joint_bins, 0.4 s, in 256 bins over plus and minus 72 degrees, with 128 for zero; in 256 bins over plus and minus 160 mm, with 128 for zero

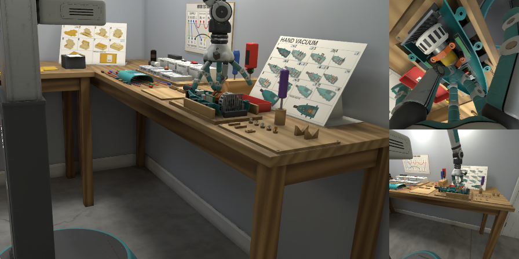R joints 25 47 105 0 27 -115, 520 -215 945, 1 -1 -100, -1 100 -1, 0, tips 0 -8 147, 110 -36 130, 5 5 147, -6 5 147, -111 -36 130. Torso joints 856. Base. Camera -216 -1405 1179, 46 84 -27, 88 -47 4

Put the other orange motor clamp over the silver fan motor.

128 127 128 128 128 128 3 128 128 128 128 128 128 138 126 129 121 126 129 128 128 128 128 128 128 128
